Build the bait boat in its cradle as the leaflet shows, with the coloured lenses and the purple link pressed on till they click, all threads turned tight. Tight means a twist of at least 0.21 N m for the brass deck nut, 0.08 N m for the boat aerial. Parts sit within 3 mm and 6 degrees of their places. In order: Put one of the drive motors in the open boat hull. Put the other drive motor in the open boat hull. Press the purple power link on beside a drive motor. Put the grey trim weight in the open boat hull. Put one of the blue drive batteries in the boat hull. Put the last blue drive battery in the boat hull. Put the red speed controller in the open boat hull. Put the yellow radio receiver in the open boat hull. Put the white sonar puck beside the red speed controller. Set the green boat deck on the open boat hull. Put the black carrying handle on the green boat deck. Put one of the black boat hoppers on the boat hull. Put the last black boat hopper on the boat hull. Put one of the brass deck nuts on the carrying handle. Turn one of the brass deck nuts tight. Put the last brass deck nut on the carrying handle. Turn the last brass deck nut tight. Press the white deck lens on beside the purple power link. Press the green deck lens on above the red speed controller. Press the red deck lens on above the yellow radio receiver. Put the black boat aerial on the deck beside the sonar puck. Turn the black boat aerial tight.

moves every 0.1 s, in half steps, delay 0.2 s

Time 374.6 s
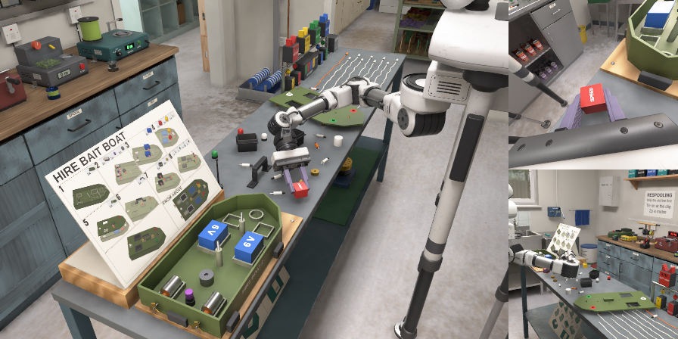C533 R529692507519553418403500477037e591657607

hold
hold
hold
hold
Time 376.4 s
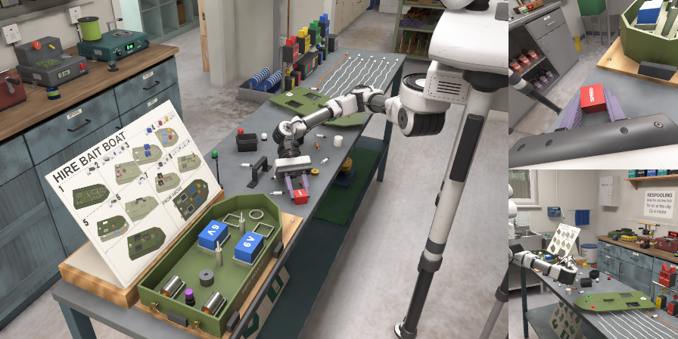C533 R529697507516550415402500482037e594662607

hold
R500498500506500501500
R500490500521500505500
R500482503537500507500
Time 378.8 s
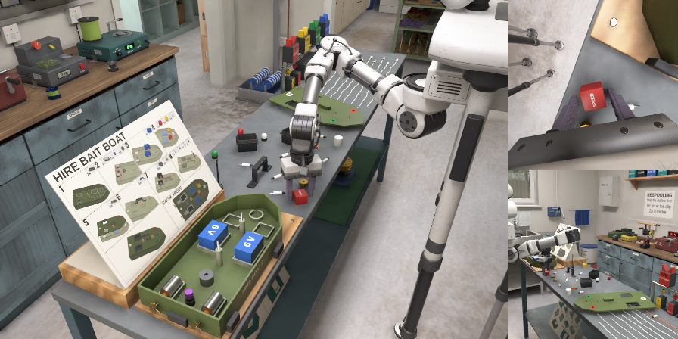C533 R529697508500600500402500482054e559614589

R500500500500500500460
R500500500500500500460
hold
R500500500500500500460
R500500500500500500490
R500500500500500500490
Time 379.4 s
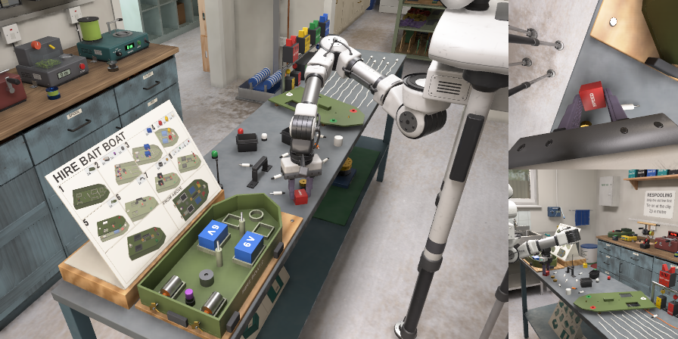C533 R529697508500600500402500482037e559614590

R500500500500500500490
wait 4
R500470500
R496440495500498500500
R480432472500486500500
R463440445500474500500
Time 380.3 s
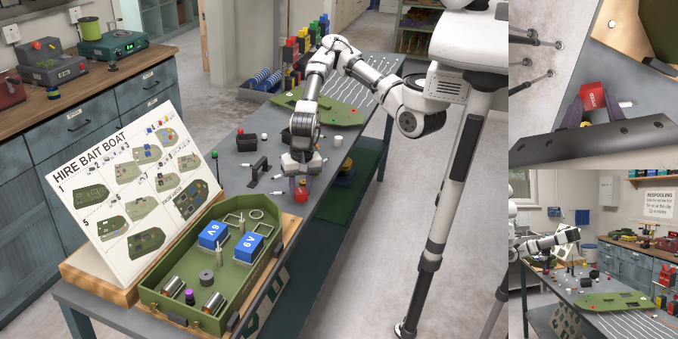C533 R529692508500600500402500482037e560613590

R449444426500458500500
R445446417500446500500
R444456415500438500500
R442470413500434500500
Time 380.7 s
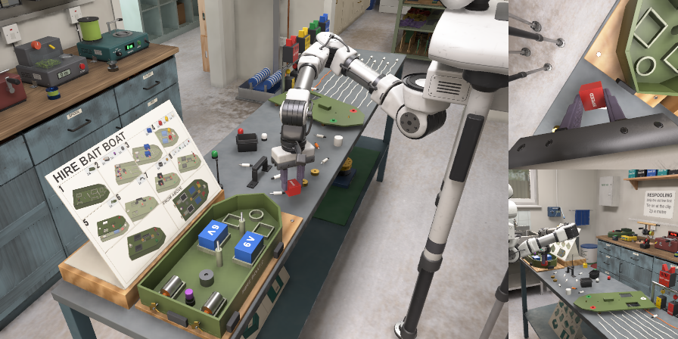C533 R520679496500600500409500459037e553608582

R439488408500434500500
R439506408501440502500
R451532425500454503500
R464554447498472501500
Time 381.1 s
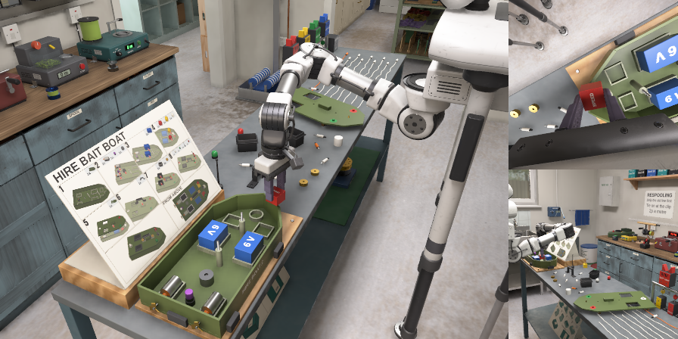C533 R507674477501600500438501421037e538611564

R479558471498486501500
R492548489
R498526497
R500508500500500500500
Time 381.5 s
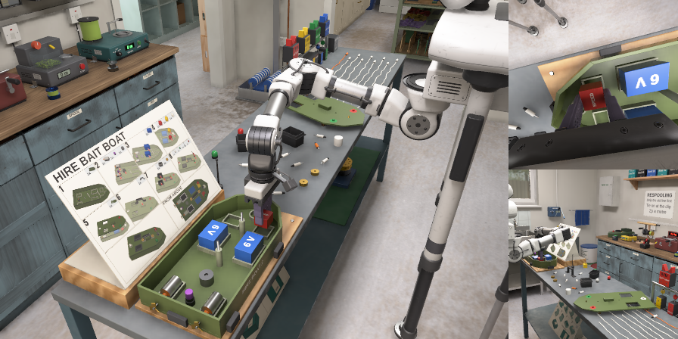C533 R500684467500600500455500411037e530618551

hold
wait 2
R500506503
R498512504
R500514503499500498500
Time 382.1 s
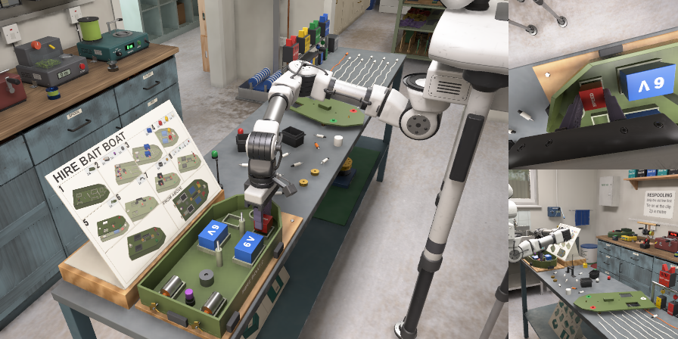C533 R500686467500600500455500411037e530620551

R500512500
R500508500
hold
hold
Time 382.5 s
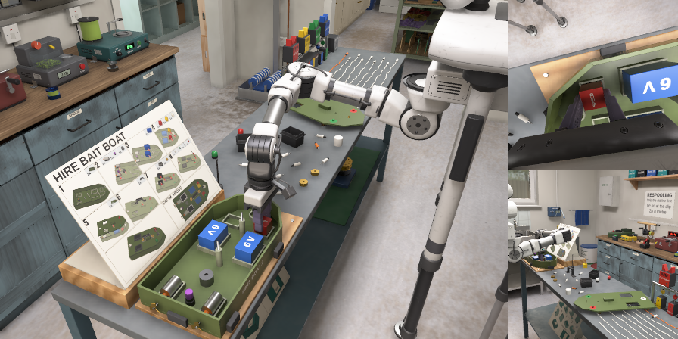C533 R500689467501600499455500411037e530622551

R500500500
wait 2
R500506500
R500510500
R500510500
R500508500500500500510
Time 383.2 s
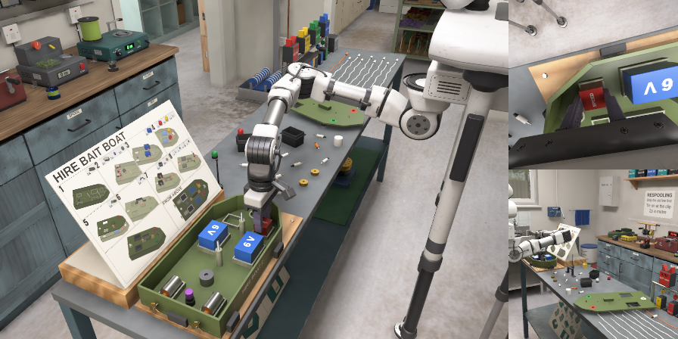C533 R500690467501600499455500411037e529622551

R500504500500500500509
R500502500
hold
hold
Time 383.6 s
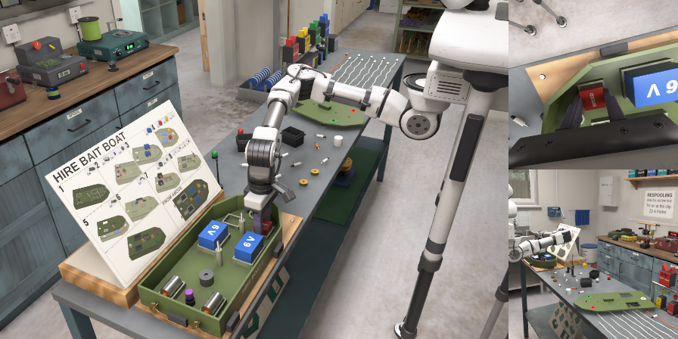C533 R500691467501600499455500411041e529623551

hold
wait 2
R500472500
R498444504500504500500
R491434521500522500500
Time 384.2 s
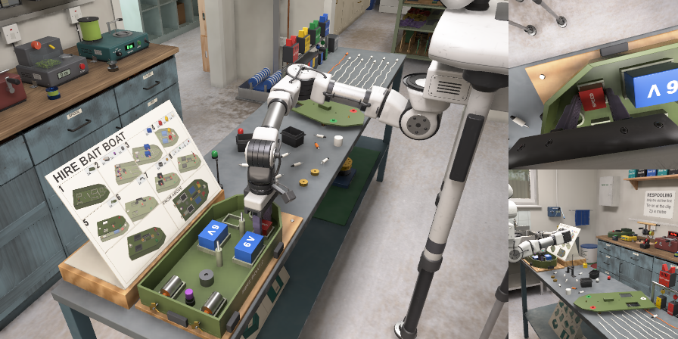C533 R500691467501600499455500411046e529623551

R482440540500542500500
R477454551500558500500
R476466552500568500500
R476474549501572502500
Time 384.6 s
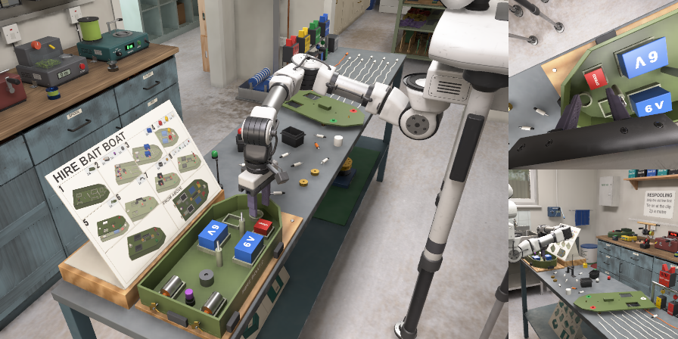C533 R497678473501600499437500423046e532616555

R480478547502572499503
R480480544500572500500
R478480541500572500500e514490519
R478480538501572502500e508506519
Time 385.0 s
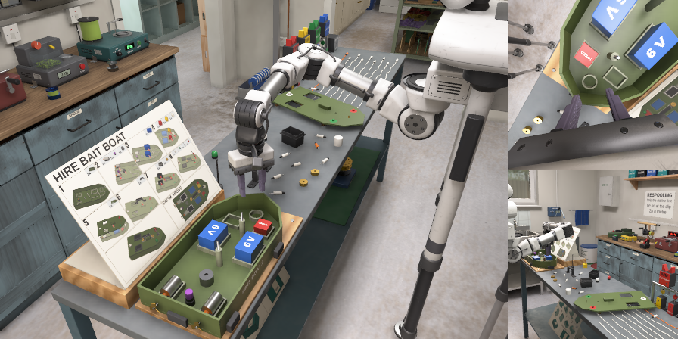C533 R493672483500600499406500466046e537611561

R480482537500572500503
R480484537500574500500
R480482534502574499500e508494511
R479484532502572499500e504508512
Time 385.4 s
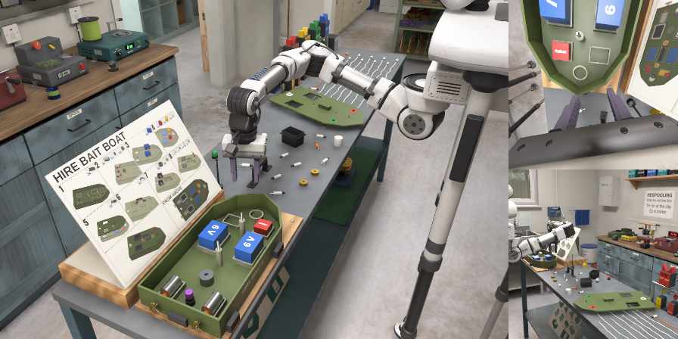C533 R488668492500600499402500520049e540610565

R479486532501572502500e507498510
R479484532501572502500e510486507
R479482530500572500500e508486504
R479484530500572500500e503506508
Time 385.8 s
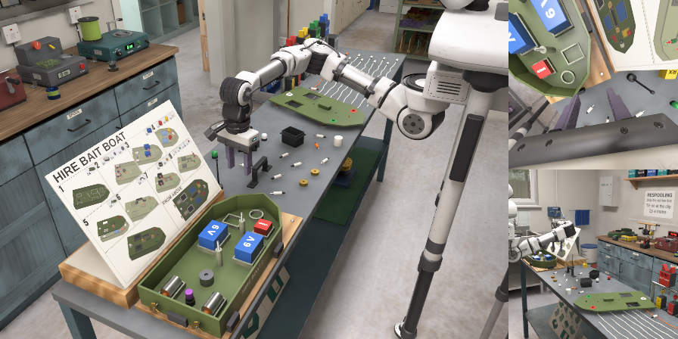C533 R484664499499600500427500568049e541609568

R478484531501572502500e502506506
R479484530500572500500
R479484530502572499500
R478486528502572499500
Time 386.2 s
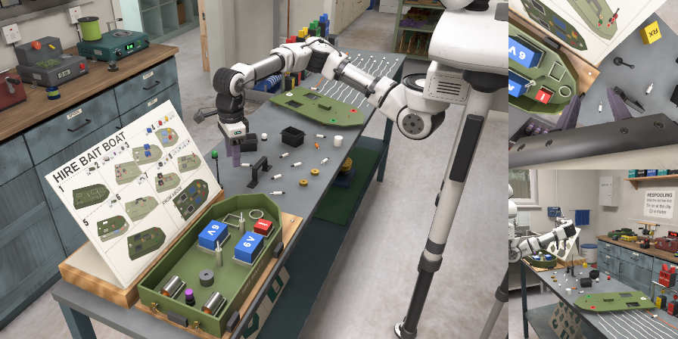C533 R479661506499600500472500596049e543608569

R478484528501572502500e500506503
R478484528501574502500e498510504
R477486529500574500500
R476484528500572500500
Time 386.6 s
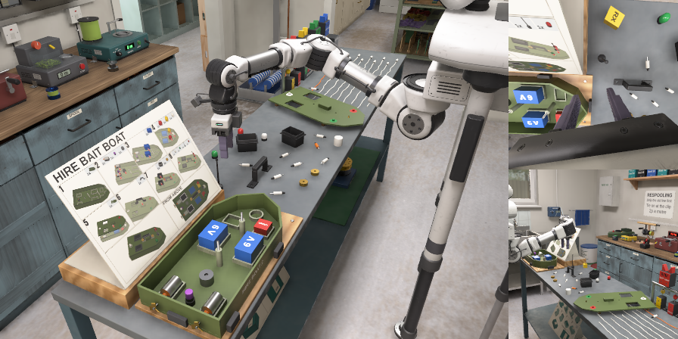C533 R475657512500600500526500597049e543607569

R476482528501572502500
R474482529501572502500
R474484529500572500500
R474486529500572500500
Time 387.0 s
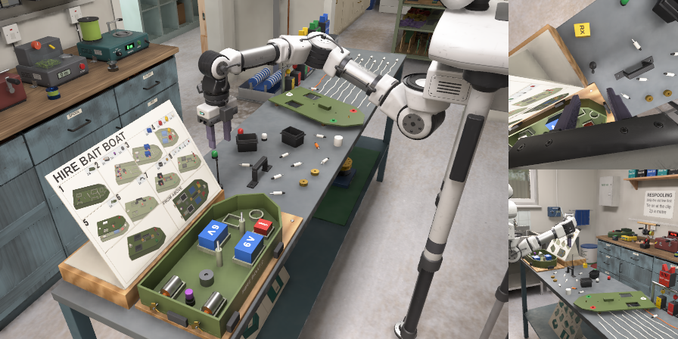C533 R470654518500600500573500569049e544605568

R472490530502572499500
R471494531500572500500
R469504529501572502500
R468528531501572502500
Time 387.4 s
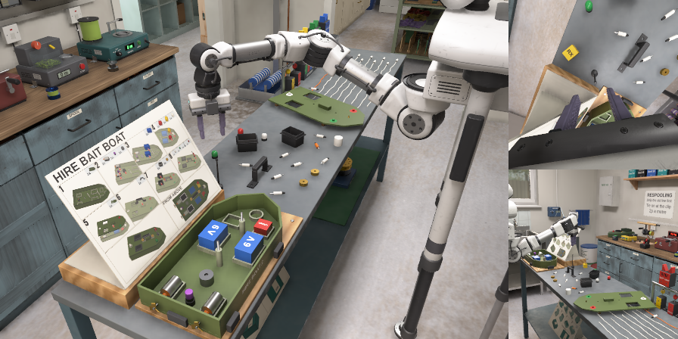C533 R464651524500600500598499521049e543602566

R466550532500572500500
R463572534500572500500
R460584534501572502500
R460588534501566502500
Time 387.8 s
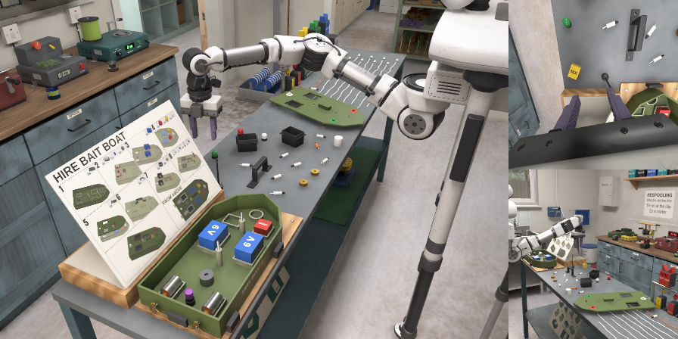C533 R457658531500600500595500468049e541605564

R462586533501558502500
R468570528502544499500
R476550518500528500500
R489524508501514502500
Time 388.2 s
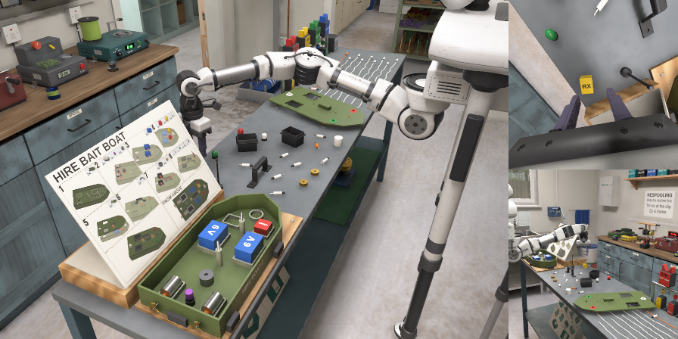C533 R448677539500600500569500428049e536614561

R497506502
hold
R500500500
R500504500
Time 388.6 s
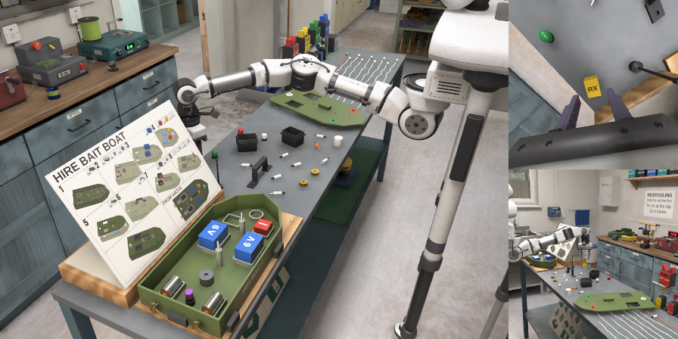C533 R446681541500600500562500422049e533619559

R494518499
R490536497
R492550496
R497554500
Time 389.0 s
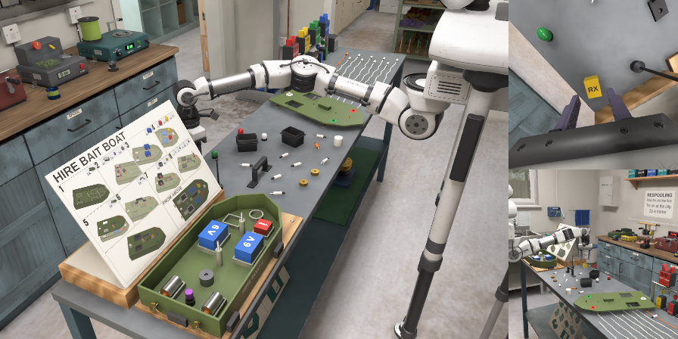C533 R445684540500600500563500422049e533620559

R500548500
R500534500
R499518498
hold
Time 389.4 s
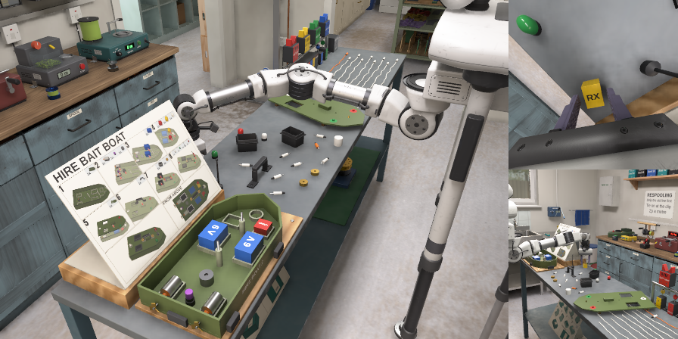C533 R444694540500600500563500422049e532625558

R500500500
R500500500500500500460
R500500500500500500460
R500500500500500500460
R500500500500500500460
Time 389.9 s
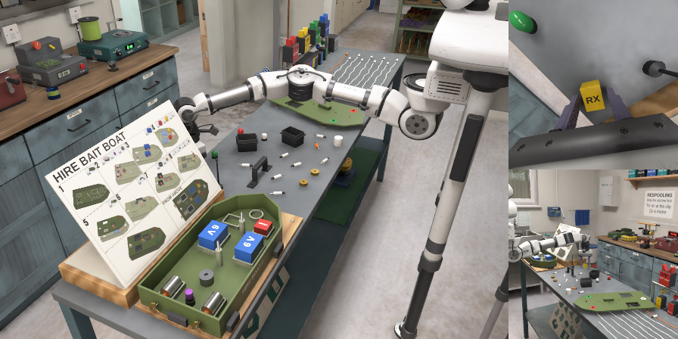C533 R444696540500600500563500422049e531626558

R500498500500500500468
hold
hold
R500500500
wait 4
R500470500
R504438499500498500500
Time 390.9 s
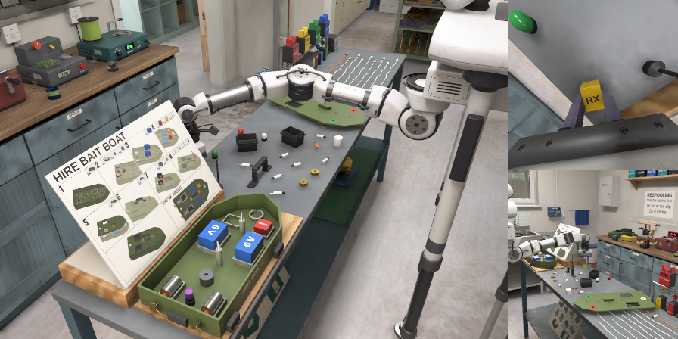C533 R444696540500600500563500422031e531626558

R523420488500486500500e518444514
R547418476499474498500e535432531
R561412468499462498500
R565410460499452498500
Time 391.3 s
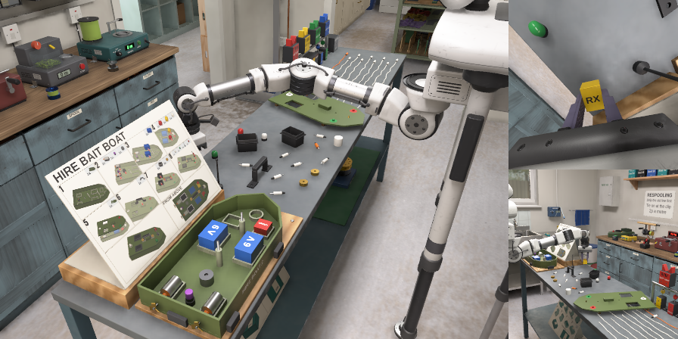C533 R445687540500600500564500423031e533620560

R566418452499442498500
R566434448499436498500e527478527
R559460442499432498500e512518531
R553486440499430498500e504526522
